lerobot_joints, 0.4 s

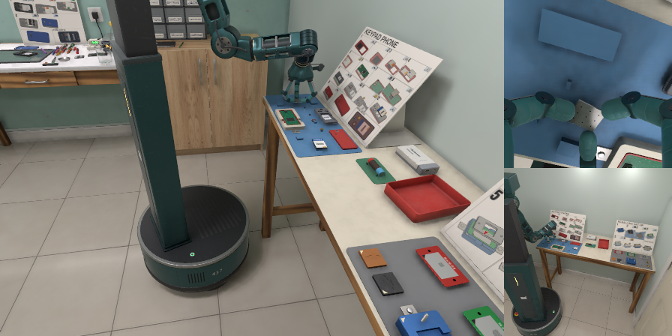R joints 36 12 88 41 -101 92, 414 -158 15, 0 0 -100, -52 -86 0, 31, tips 0 -23 136, 20 12 137, -21 12 137. Torso joints 749. Base. Camera -272 -1011 482, 40 70 -59, 87 -49 2
{"j1.pos": 36.5, "j2.pos": 11.9, "j3.pos": 88.1, "j4.pos": 40.9, "j5.pos": -101.0, "j6.pos": 92.4, "grip.pos": 21, "thumb_x.pos": 0.0, "thumb_y.pos": -23.4, "thumb_z.pos": 136.0, "index_x.pos": 20.5, "index_y.pos": 11.8, "index_z.pos": 136.7, "middle_x.pos": -20.9, "middle_y.pos": 12.1, "middle_z.pos": 136.8, "t1.pos": 749.4, "forward.pos": 0.0, "left.pos": 0.0, "turn_left.pos": 0.0}

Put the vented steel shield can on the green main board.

{"j1.pos": 40.5, "j2.pos": 8.1, "j3.pos": 96.9, "j4.pos": 39.7, "j5.pos": -96.8, "j6.pos": 105.2, "grip.pos": 11, "thumb_x.pos": 0.0, "thumb_y.pos": -21.0, "thumb_z.pos": 134.6, "index_x.pos": 15.5, "index_y.pos": 8.9, "index_z.pos": 133.6, "middle_x.pos": -15.8, "middle_y.pos": 9.0, "middle_z.pos": 133.6, "t1.pos": 749.4, "forward.pos": 0.0, "left.pos": 0.0, "turn_left.pos": 0.0}
